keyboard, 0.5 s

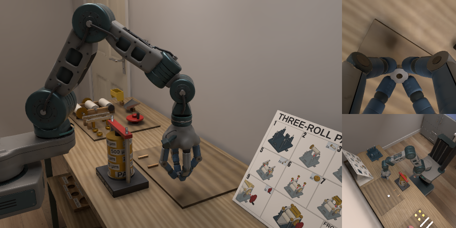R 34 485 862, 0 100 0, -31 0 95, 19, tips 0 -18 158, 19 0 158, 0 20 158, -20 0 157. Base. Camera 562, 0 33 94, 100 -1 0

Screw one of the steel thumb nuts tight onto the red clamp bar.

> a25 r60 w10 k1 q12 l10 x15
